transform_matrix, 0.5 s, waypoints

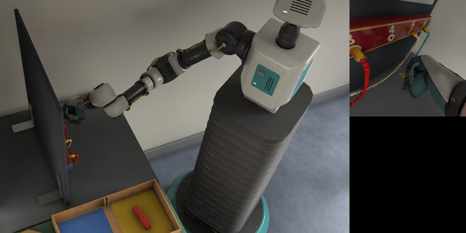R 445 -576 132, 30 1 -95, -7 -100 -3, 2, tips 18 34 107, 23 56 108, 6 45 62, -10 43 56, -22 42 51. Base. Camera 1317 264 1681, -58 -27 -77, -56 82 13
matrix: 0.951 -0.073 0.302 0.445 -0.079 -0.997 0.008 -0.576 0.300 -0.032 -0.953 0.132; gripper: 0.002; thumb: 0.018 0.034 0.107; index: 0.023 0.056 0.108; middle: 0.006 0.045 0.062; ring: -0.010 0.043 0.056; little: -0.022 0.042 0.051
base: 0.000 0.000 0.000

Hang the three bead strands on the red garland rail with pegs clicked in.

matrix: 0.787 -0.476 0.393 0.476 -0.469 -0.875 -0.119 -0.590 0.401 -0.091 -0.912 0.207; gripper: 0.000; thumb: 0.020 0.043 0.102; index: 0.020 0.048 0.102; middle: 0.006 0.045 0.063; ring: -0.010 0.042 0.057; little: -0.021 0.042 0.051
